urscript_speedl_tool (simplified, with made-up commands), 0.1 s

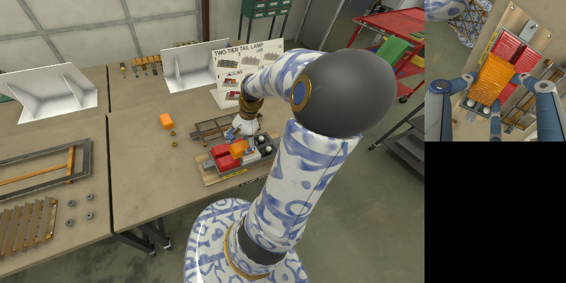R 113 563 421, -2 100 -6, -38 5 92, 61, tips 0 -42 147, 31 19 146, -31 19 146. Base. Camera 1548, 0 79 61, 100 0 0

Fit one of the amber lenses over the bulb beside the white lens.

speedl(in_tool([-0.265, -0.003, -0.004, 0.06, 0.03, 0.02]), a=5)
rq_move(173)
set_thumb([0.000, 0.000, 0.000])
set_index([0.000, 0.000, 0.000])
set_middle([0.000, 0.000, 0.000])
set_base([0.000, 0.000, 0.00])
